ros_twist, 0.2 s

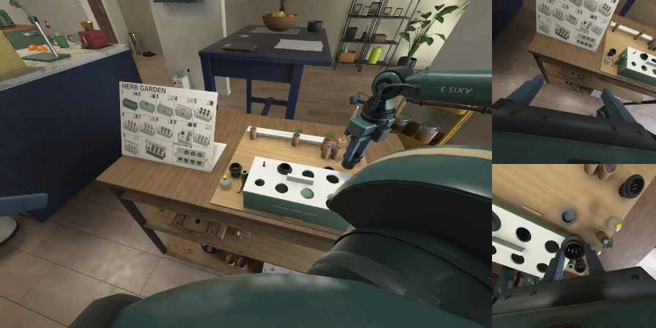R 255 -558 172, 1 0 -100, -19 -98 0, 37. L 429 149 319, 50 -51 -70, -71 -71 1, 110. Base. Head -35 44. Camera 97 -48 532, 59 -42 -69, -58 -82 0

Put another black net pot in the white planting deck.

right_twist: {linear: {x: 0.001, y: 0.203, z: 0.013}, angular: {x: -0.02, y: 0.02, z: 0.00}}
right_gripper: {position: 0.031}
left_twist: {linear: {x: 0.000, y: 0.000, z: 0.000}, angular: {x: 0.00, y: 0.00, z: 0.00}}
left_gripper: {position: 0.110}
cmd_vel: {linear: {x: 0.000, y: 0.000}, angular: {z: 0.00}}
head: {pan: 0.00, tilt: 0.00}
